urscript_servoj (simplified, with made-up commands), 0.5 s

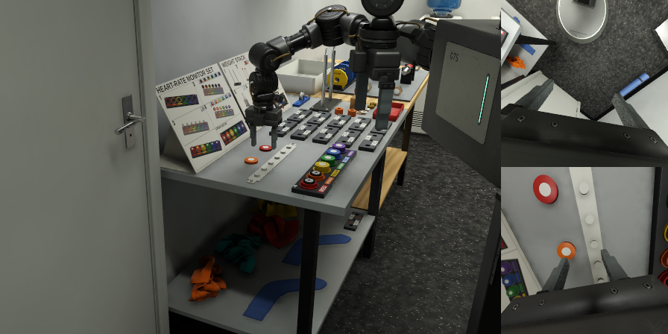R joints 100 64 -124 83 -68 6 49, 468 -577 74, -4 -4 -100, -86 50 1, 60. L joints 154 13 -124 126 -39 42 -157, 371 110 385, 0 0 -100, 0 100 0, 110. Torso joints 748. Base. Camera 696 990 656, -11 -92 -39, -99 11 2
right: servoj([1.7452, 1.1093, -2.1654, 1.4431, -1.1922, 0.1056, 0.8608])
right: rq_move(116)
left: servoj([2.6951, 0.2274, -2.1723, 2.1935, -0.6868, 0.7330, -2.7465])
left: rq_move(0)
set_torso([0.748])
set_base([0.000, 0.000, 0.0000])

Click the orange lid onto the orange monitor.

right: servoj([1.6030, 1.0286, -2.1125, 1.1640, -1.0994, 0.2173, 0.7086])
left: servoj([2.6991, 0.2286, -2.1714, 2.1913, -0.6877, 0.7393, -2.7480])
set_torso([0.746])
set_base([0.000, 0.000, 0.0002])
